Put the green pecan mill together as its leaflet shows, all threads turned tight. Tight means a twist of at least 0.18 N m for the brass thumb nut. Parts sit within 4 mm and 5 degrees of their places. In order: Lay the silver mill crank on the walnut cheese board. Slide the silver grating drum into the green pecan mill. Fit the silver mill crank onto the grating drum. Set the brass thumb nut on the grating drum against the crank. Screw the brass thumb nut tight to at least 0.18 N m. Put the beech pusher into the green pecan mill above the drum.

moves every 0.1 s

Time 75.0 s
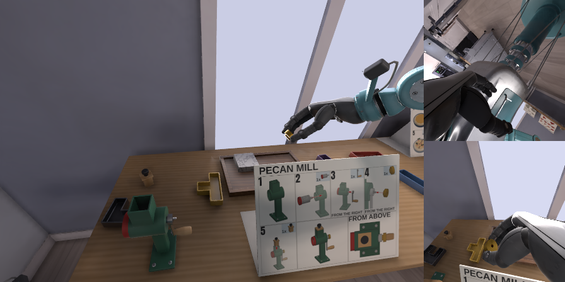C533 R558552337426567495509517598023t515527624i521565625m504564625e622560265 L442599266600500509492471595071t515496624i521410626m504411625e362550234 E499533

E617509
E589507
E556504
hold
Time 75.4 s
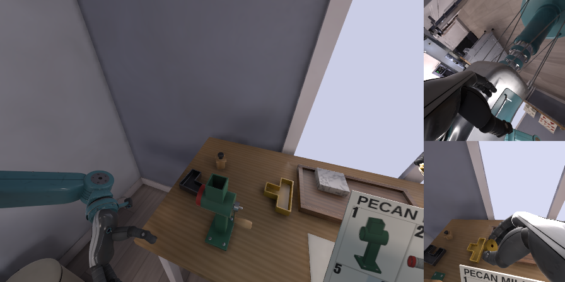C535 R597551301431567527550517585023t515527624i521565625m504564625e624559208 L462598286594500465533471590071t515496624i521410626m504411625e376550292 E525535

hold
hold
hold
hold
hold
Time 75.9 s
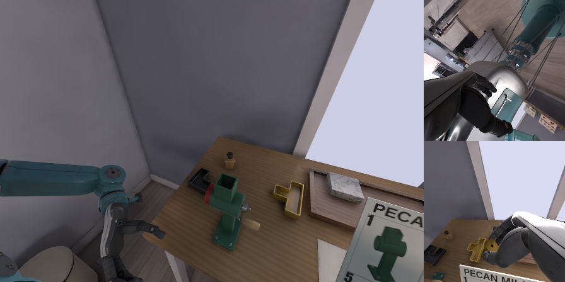C536 R600551297432567530554517583023t515527624i521565625m504564625e624559204 L464598288592500462537471588071t515496624i521410626m504411625e379549297 E527536

R486502503500499501500 L507501512500500499500t500501500m500499500
R472504506501498502500 L515502526501500498500
R459507510501497502500 L519502538501500498500
R453508511501497503500 L520502545501499498500
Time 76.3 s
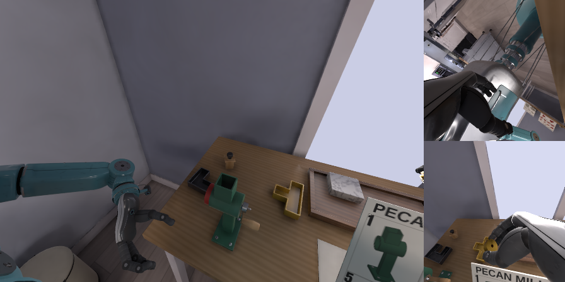C536 R589553299430566528551518584023t515527624i521565625m504564625e623561207 L469599297592499461536469588072t515497624i521410626m504410625e382560299 E527536

R450508512502496503500 L522502548501499498500
R450508512502496504500 L524501548501500498500
R450510511501497506500t502509498 L527500546502501500500
R451513510501499508500 L530499542502502501500
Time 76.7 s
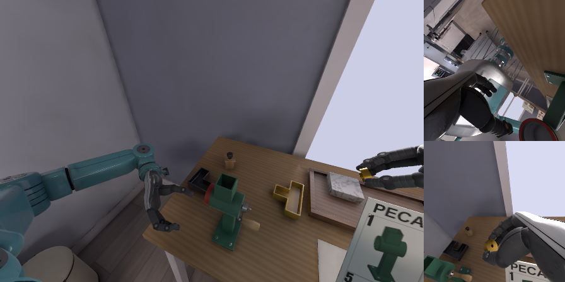C536 R568557305425561526546519587023t515527624i521565625m504564625e620566217 L480599317592497461536467587072t515497624i521410626m504410625e397575308 E527536

R452516510502500511500 L532498533502503501500
R453519510502501513500 L532498523502503502500
R454522509502502515500 L528498510
R456524508503502517500 L522499500
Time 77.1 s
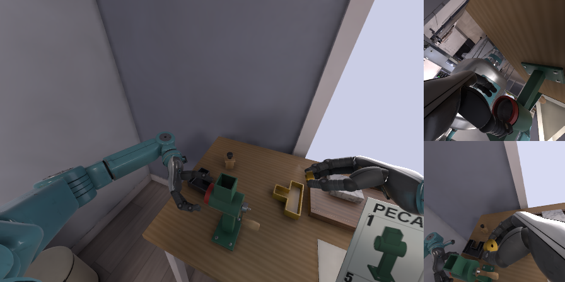C536 R547564309416546529543525587023t515527624i521565625m504564625e612578225 L492598327590500457541466585072t515497624i521410626m504410625e413580316 E527536

R462529505503503517500 L512500497500500500500
R469535503503504517500
R478542500504505517500
R485547497504506516500
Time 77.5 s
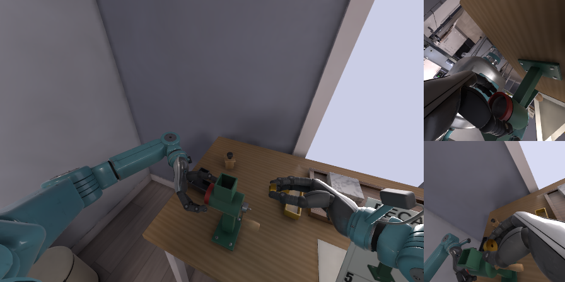C536 R533578311409522535541531586023t515527624i521565625m504564625e601596219 L496598327590500456541466585072t515497624i521410626m504410625e415580317 E527536

R490549495504506515500
R492546496504505514500
R493533498503504510500e481515477
R493519500502503506500e488508489
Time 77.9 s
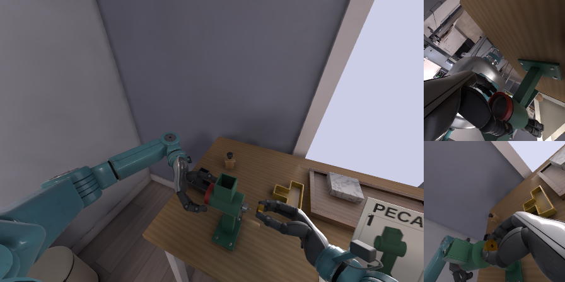C536 R530595310410502543541534585023t515527624i521565625m504564625e590607204 L496598327590500457541466585072t515497624i521410626m504410625e415580317 E527536

R496508500e493504496
R499503500
hold
hold
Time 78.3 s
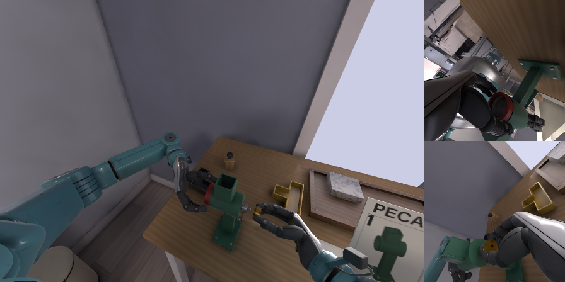C536 R529598310410499544541534585023t515527624i521565625m504564625e588608203 L496598327590500457541466585072t515497624i521410626m504410625e415580317 E527536

R498500502 L499500501t500498500i500501500m500503500
R497501504499499499500 Lt500492500i500507500m500508500
R496501503 Lt500488500i500510500m500512500
R497500502500500500500 Lt500489500i500510500m500510500
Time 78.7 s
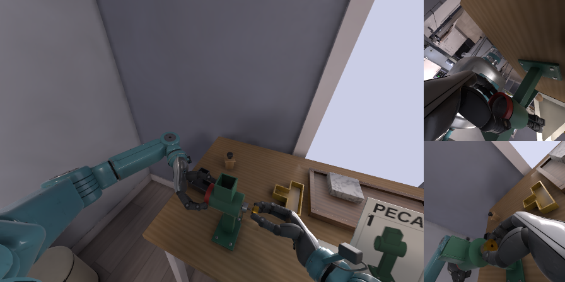C536 R527598311410500543541534585023t515527624i521565625m504564625e588608205 L495599327590500457541466585056t515489625i521418626m504419625e415580317 E527536

R497500501 Lt500496500i500504500m500505500
R496500502 Lt500496500m500501500
R496500502 L501500500t501483498i499510499m500505499
R496500502 Lt502471495i499517497m501509498
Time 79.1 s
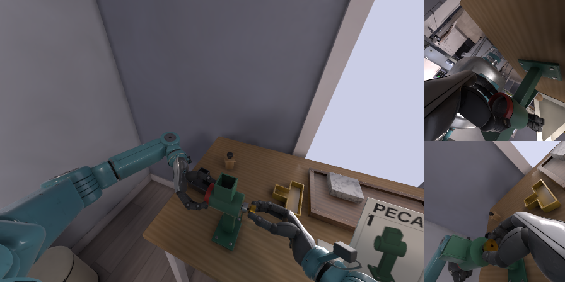C536 R526598312410500543541534585023t515527624i521565625m504564625e586609206 L495599327590500457541466585054t515488625i521419626m504419626e415580317 E527536

R496500502 L502500499t502469493i499520496m501511497
R496499502 Lt502469493i499521496m501513497
R497499501 Lt501471494i499519497
Lt501473495i499518497m500511498
Rt501510497 Lt501475495i499517497
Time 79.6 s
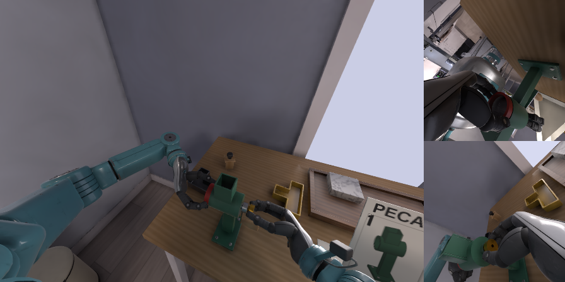C536 R525598313410500543541534585023t515527624i521565625m504564624e585610206 L495599327590500457541466585053t515487624i521420625m503420625e415580317 E527536

L502500499t501477496i500515498m501509498
L502500499502500499500t500480497i500513499
R498499501497500501500t501512497i499491497m501497499 L502500499511500495500t500481497i500512499m501508499
R498499501493500503500t502514496i499490497 L502500500523500489500
R498500501490500505500t502515496m501496499 L502500500535500483500
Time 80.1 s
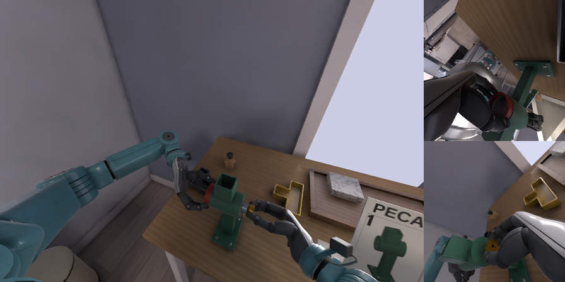C536 R525598313410501544540539583022t514527624i521565625m504564624e584610207 L496599327590500457537449578053t515487624i522419626m504420625e412580316 E527536

R498500501488500506500t503516496i500490497 L502500500542500480500
R499500501487499506500 L502500500546500479500
R499500501487499506500 L502500500547500478500t501480497i499513498
R498499501487500506500 L501500500547500477500e464487477
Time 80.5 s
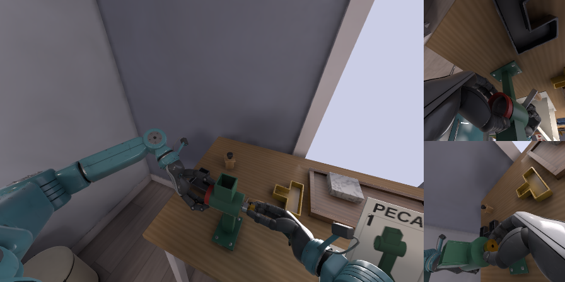C536 R525598313410500543536556574022t514527624i521564625m505564625e585610210 L496598327590500456514405529053t515488624i522420626m504420625e399576309 E527536

R498499501487500506500 L501500499547500478500
R499500501487500506500 L501499499547499478500
R499500501487500506500 L502499499547500477500
R499500502487500506500t504515496 L502499499548500477500
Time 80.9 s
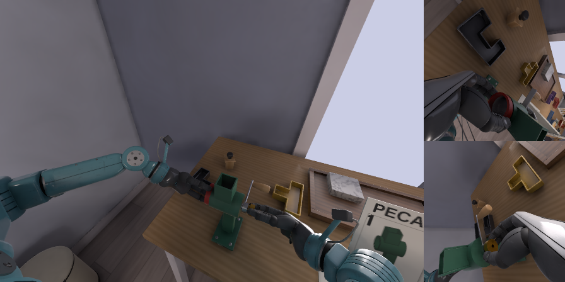C536 R525598313410500543530572562022t514527624i521564625m505564625e585609214 L496598327590499456481409463053t516488624i521420625m504421625e386571299 E527536

R499500502487500506500e503496513 L502499498547500478500
R499500501487500506500 L502499498546500478500
R499500501487500506500 L502499498545500478500t499479497
R499500502487500506500 L501500498545499478500
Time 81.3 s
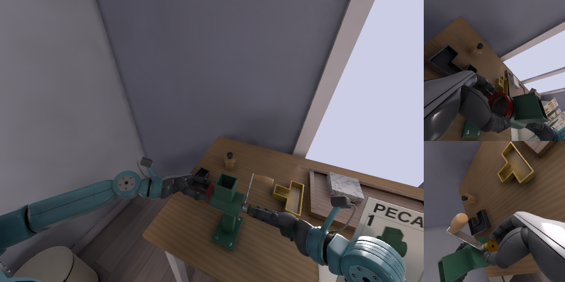C536 R525598313410500543523585547022t514527624i521564625m505564625e586607218 L496598327590500456459461417053t516488624i521420625m504421625e386585283 E527536

R499500502488500506500t505515497i499491498 L501500498545499479500
R500500502489500505500 L501501498541499480500
R500500502490500505500 L502501499535500482500
R499500502493500503500t505514497i499492498m500497499 L502500499523500488500
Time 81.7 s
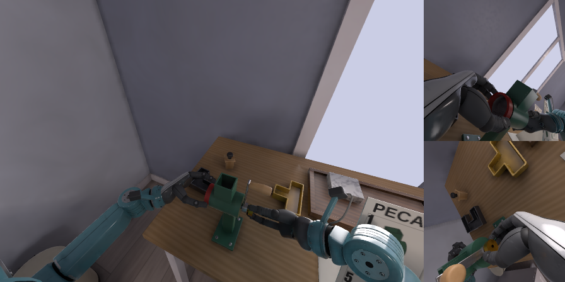C535 R525598313410500543516593533022t515527624i521564625m505564625e586606222 L495598327590500457458525413053t516488624i521420625m504420625e408610264 E527536

Rt505512497i499493498 L502500499510500495500
Rt505511497i499494498m500498499
Rt504510497
Rt503508498i500495499
